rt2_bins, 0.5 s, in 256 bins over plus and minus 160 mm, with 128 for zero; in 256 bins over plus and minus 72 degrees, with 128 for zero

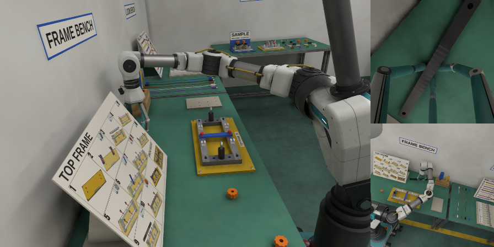R 751 -251 3, 0 0 -100, -91 -42 0, 26, tips 0 -22 199, 15 11 198, -15 10 198. Base. Camera 447 649 510, 11 -88 -46, -99 -8 -7

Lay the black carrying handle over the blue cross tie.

0 128 128 132 128 128 128 242 128 127 128 126 129 127 130 129 127 128 128 128
